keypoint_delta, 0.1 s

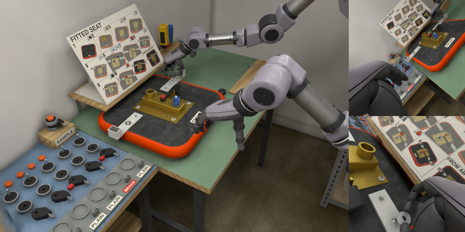R -35 801 1328, -4 100 -1, -100 -4 5, 10, tips 16 27 109, 22 60 110, 5 43 69, -11 41 60, -27 39 55. L 107 568 633, -6 100 -6, 72 0 -69, 96, tips 15 12 123, 26 -105 124, 5 -106 125, -16 -106 122, -40 -102 103. Base. Camera 893, -2 62 79, 100 3 0

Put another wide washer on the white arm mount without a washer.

R500500501490499500509500499t501503499i500496498m500500500r500500500l500500500 L500500500t500500500i500500500m500500500l500500500 B500500500
